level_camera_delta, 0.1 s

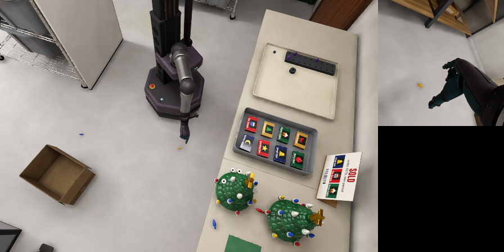R 47 1733 690, -20 98 -5, 28 0 -96, 72, tips 15 -12 123, 15 105 124, 6 44 74, -10 40 66, -21 39 60. Base. Camera 1953, 4 91 41, 100 -5 0

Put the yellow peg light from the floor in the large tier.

R500518500500500500499t500500500i500500500m500500500r500500500l500500500 B500500500
